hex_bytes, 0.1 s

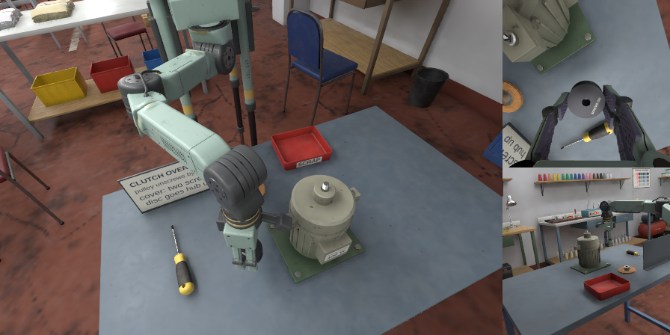R -44 512 229, 0 100 0, -15 0 -99, 55. Base. Camera 628, -6 74 67, 100 8 0

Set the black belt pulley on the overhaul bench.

7C580A9167FE80089E9FB800800800
